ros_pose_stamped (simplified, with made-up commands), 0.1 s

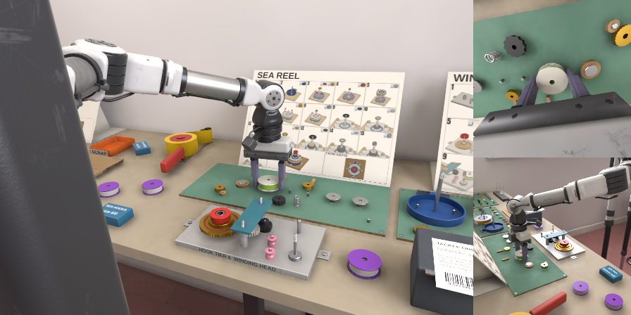R 809 -143 19, 0 0 -100, 12 99 0, 55. Base. Camera 44 -266 411, 89 24 -38, 24 -97 -5
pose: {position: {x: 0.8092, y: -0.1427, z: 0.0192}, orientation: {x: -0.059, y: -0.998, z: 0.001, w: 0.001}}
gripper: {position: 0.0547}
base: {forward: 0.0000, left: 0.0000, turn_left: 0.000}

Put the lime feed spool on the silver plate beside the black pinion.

pose: {position: {x: 0.7894, y: -0.1519, z: 0.0422}, orientation: {x: -0.059, y: -0.998, z: 0.001, w: 0.001}}
gripper: {position: 0.0447}
base: {forward: -0.0002, left: 0.0000, turn_left: 0.000}
